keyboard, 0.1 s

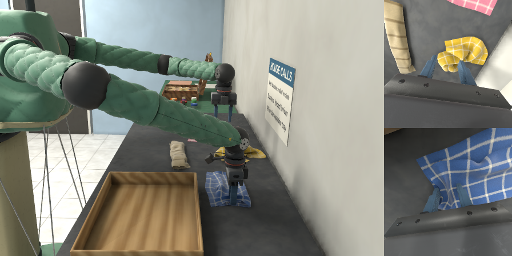R 150 567 1055, 0 100 3, 0 -3 100, 41. L 149 417 1513, 0 100 0, 100 0 0, 51. Base. Camera 1431, 1 29 96, 100 -2 0

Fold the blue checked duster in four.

R> d1 x10
